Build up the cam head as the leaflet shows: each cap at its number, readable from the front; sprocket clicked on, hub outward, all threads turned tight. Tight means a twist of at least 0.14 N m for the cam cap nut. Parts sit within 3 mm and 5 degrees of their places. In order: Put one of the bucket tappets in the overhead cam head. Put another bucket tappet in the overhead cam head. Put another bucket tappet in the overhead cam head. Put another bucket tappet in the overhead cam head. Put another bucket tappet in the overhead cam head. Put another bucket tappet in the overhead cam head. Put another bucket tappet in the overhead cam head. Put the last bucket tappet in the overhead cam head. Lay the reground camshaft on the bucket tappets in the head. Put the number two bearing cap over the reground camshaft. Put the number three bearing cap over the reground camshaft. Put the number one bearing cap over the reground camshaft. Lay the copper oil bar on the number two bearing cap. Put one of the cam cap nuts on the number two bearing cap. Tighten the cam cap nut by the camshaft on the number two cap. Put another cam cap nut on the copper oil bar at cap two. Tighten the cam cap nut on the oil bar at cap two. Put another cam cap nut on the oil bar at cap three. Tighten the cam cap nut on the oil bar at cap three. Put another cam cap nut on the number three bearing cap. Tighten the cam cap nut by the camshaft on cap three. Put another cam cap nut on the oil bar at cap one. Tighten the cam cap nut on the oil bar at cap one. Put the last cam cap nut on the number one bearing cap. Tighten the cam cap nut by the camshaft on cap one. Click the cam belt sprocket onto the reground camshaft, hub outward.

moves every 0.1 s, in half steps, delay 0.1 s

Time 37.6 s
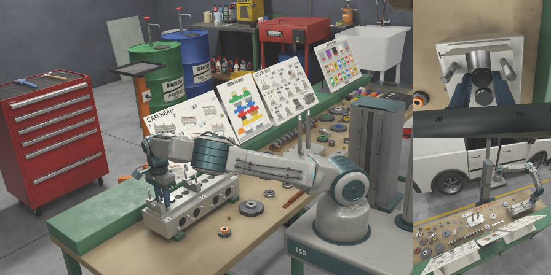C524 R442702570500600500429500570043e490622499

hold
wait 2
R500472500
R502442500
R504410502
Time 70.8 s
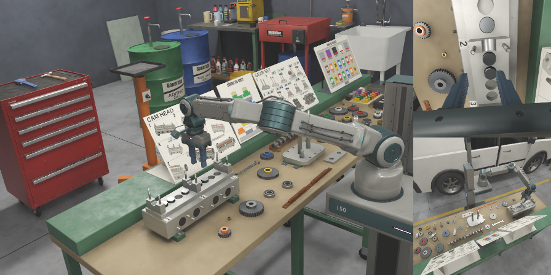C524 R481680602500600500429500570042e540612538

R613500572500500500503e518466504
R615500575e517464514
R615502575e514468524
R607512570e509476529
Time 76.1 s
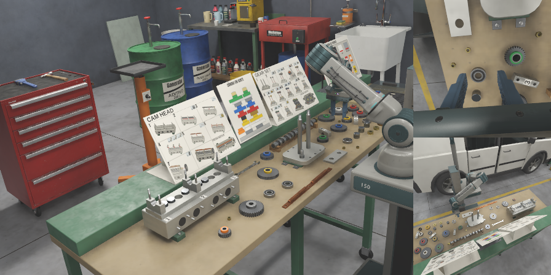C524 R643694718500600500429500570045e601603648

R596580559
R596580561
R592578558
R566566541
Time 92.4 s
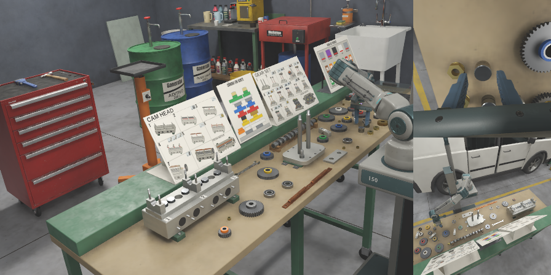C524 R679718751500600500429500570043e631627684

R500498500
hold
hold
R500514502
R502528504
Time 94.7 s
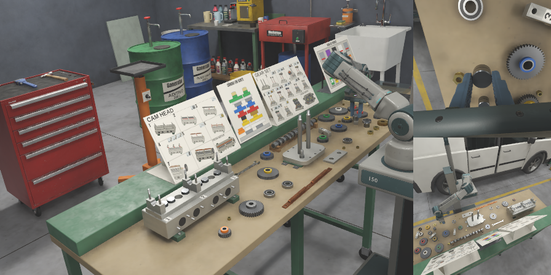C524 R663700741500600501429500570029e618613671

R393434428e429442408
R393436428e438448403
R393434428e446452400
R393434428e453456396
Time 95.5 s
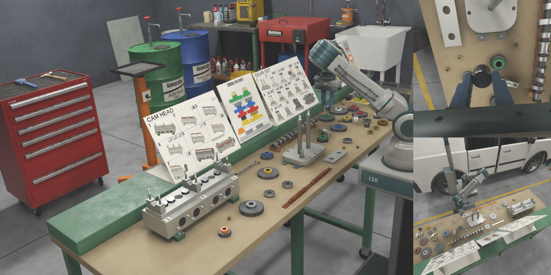C524 R619673712500600500429500570029e598594629

R393444428e482482406
R416462443e487490430
R444476462e493496457
R474492483
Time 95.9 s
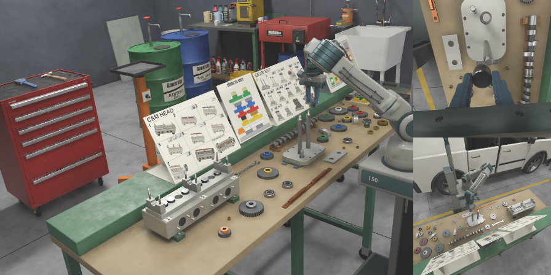C524 R601664699500600500429500570029e595591613

R490498495
hold
hold
hold
B506500500
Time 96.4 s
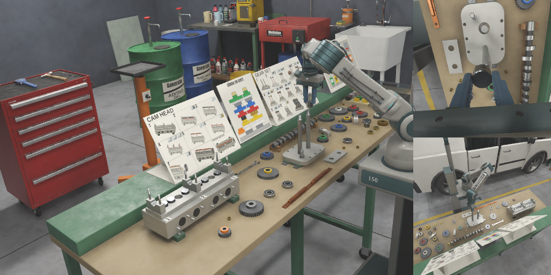C524 R600664699500600500429500570029e595591612

B517500500
B530500500
B542500500
B552500501
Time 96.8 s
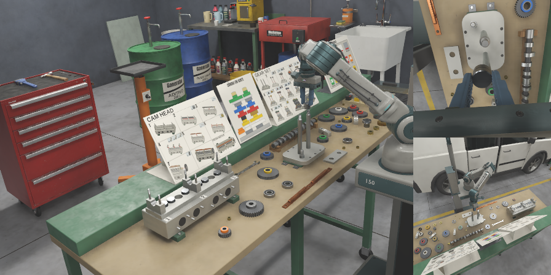C524 R593664691500600500429500570029e587591605

B559500501
B564500501
B567500500
B568500500
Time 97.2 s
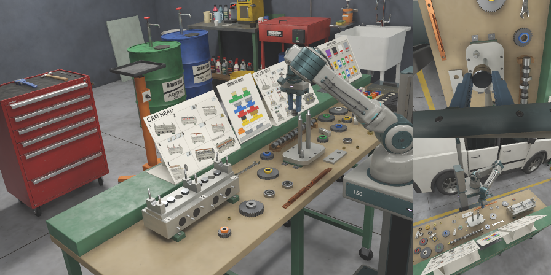C524 R574664673500600500428500570029e569591586

B565500500
B561500500
B554500500
B545500500
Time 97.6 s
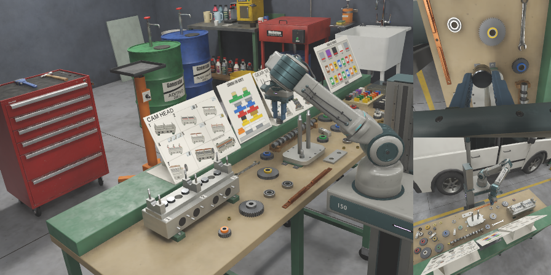C524 R556664655500600500428500570029e551591568

B533500500
B521500500
hold
hold
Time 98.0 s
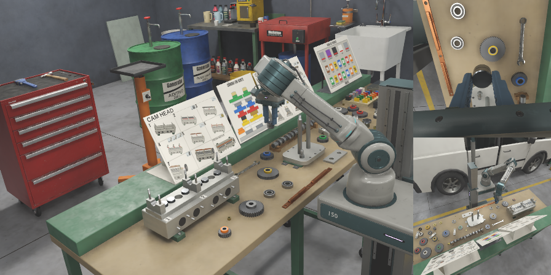C524 R548664647500600500428500570029e543591561

hold
hold
hold
hold
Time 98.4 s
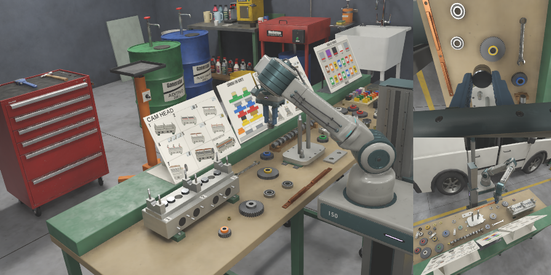C524 R549664648500600500428500570029e544591561

hold
R474502481
R444506462
R412510440
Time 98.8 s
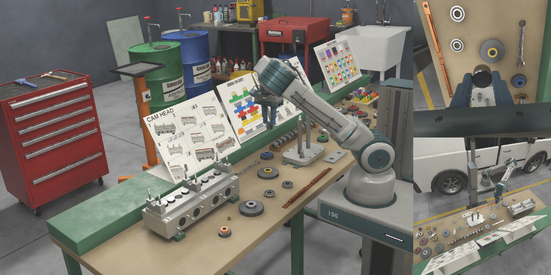C524 R544665644500600500429500570029e543592558

R395512430e477522433
R386512423e475528431
R384512423e481528438
R386512423e484526444
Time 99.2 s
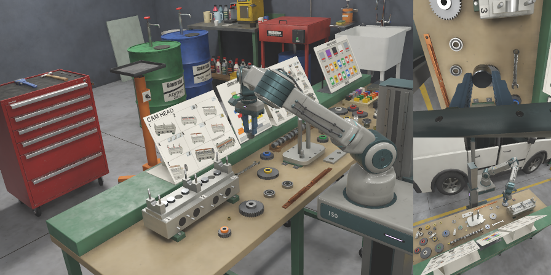C524 R521667629500600500429500570029e538597544

R386512423e485528450
R384514423e485530456
R386514423e484534462
R386512423e483534470
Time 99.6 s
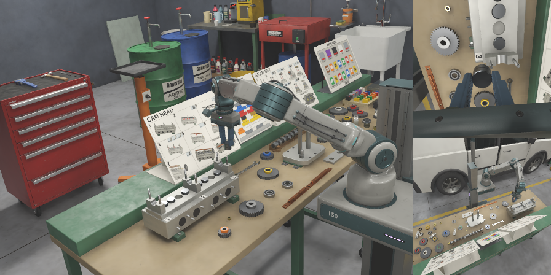C524 R497670613500600500429500570029e535603534

R388512424e482536478
R386514421e481538486
R386514423500500500500e478542496
R388512424e475544505
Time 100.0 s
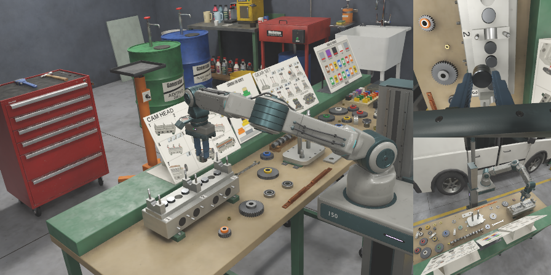C524 R473673596500600500429500570029e531612531

R393512428
R412510442
R438506459
R468502480
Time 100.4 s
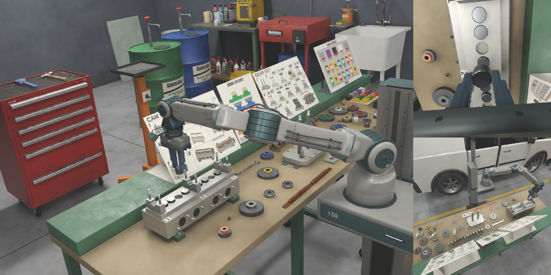C524 R455675584500600500429500570029e527619534

hold
R500500502
hold
R500502500
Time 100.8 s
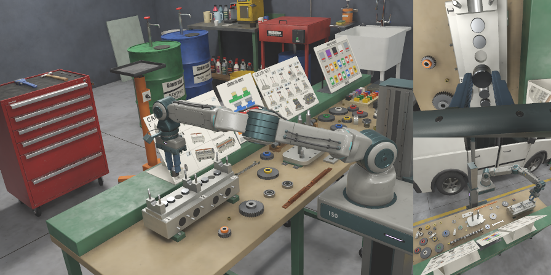C524 R453675583500600500429500570029e527620535

R502520498
R504544496
R504572496e492532479
R502586498e490542481
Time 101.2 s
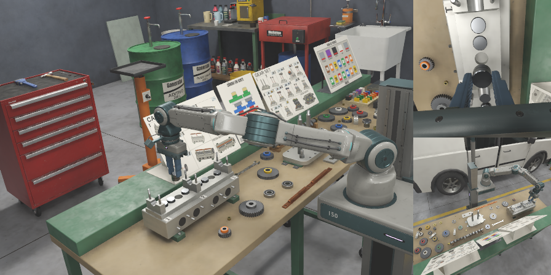C524 R454684582500600500429500570029e526623532

R502580500
R500560500
R500536500
R500522500
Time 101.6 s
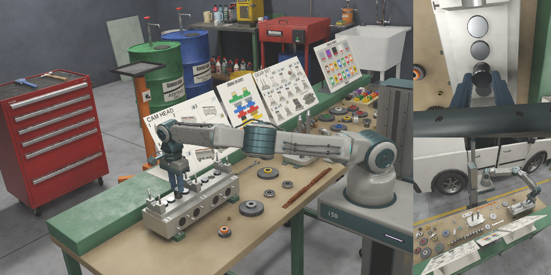C524 R454697582500600500429500570029e524629531

R500510500
hold
hold
R500512500
R500524500
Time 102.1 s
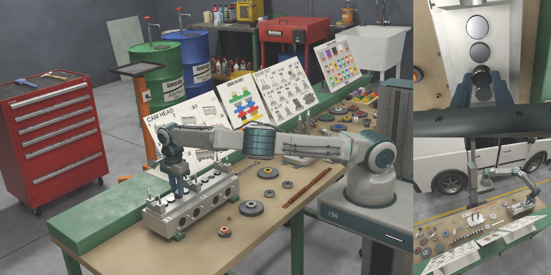C524 R454699582500600500429500570029e524630531

R502522500
hold
hold
hold
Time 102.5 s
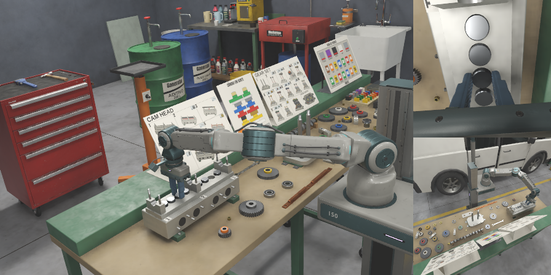C524 R454702582500600500429499570029e524631530

R500502500498500498514
R500500500
hold
hold
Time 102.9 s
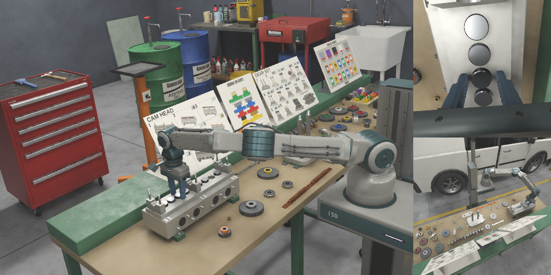C524 R454702583501600500429501570043e524631531

hold
hold
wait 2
R500468500
R502434502
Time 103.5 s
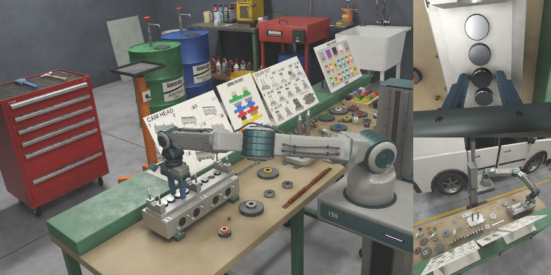C524 R454700582501600499429501570043e524630531

R507402507e514456503
R521396514e518452500
R553418534e523446490
R586450558500500500500e524446486
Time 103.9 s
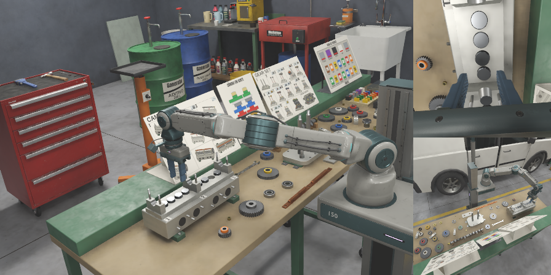C524 R459681586500600500429500570043e527620531

R607472572e523452488
R611480574e523454496
R614484579e519458506
R616484579e519460514
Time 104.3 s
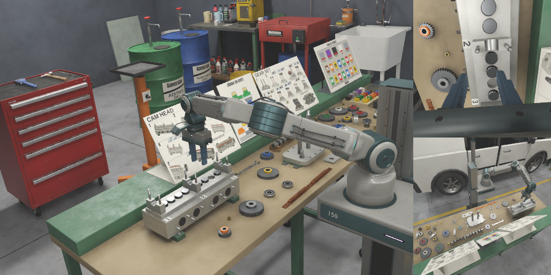C524 R482676601500600500429500570043e532610530

R616484579e518462522
R616484577e517464530
R616484579e514466538
R614484579500500500500e515468544
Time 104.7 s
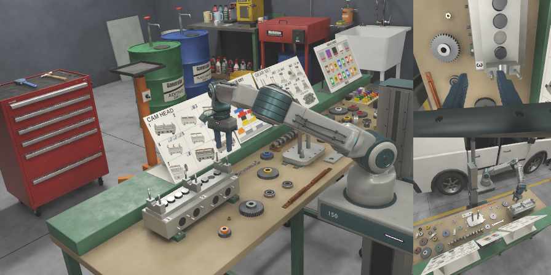C524 R506672617500600500429500570043e536602536

R614484577e515470550
R611484572e515474552
R590486560
R564490543
